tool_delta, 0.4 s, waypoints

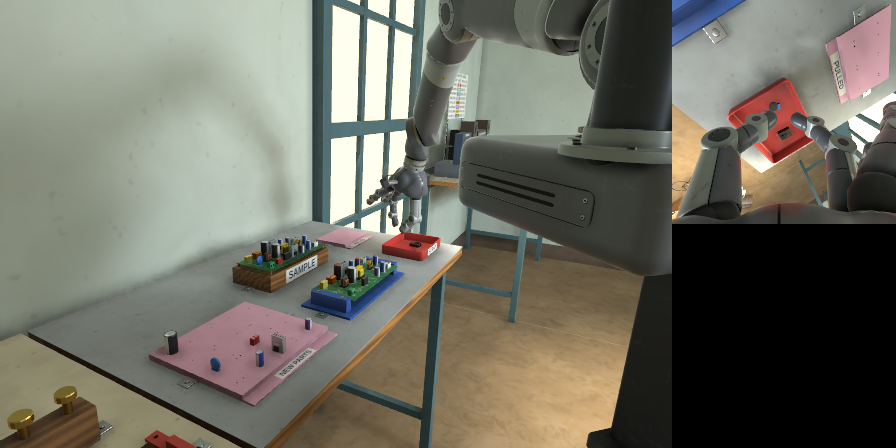R 192 334 1236, -13 96 23, -46 -26 85, 17, tips 0 -21 175, 30 124 157, 0 19 178, -30 125 157. Base. Camera 419, 0 26 96, 100 -1 0

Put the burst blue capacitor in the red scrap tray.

R628417459521498510501t500500500i500500500m500500499r500500500 B500500500
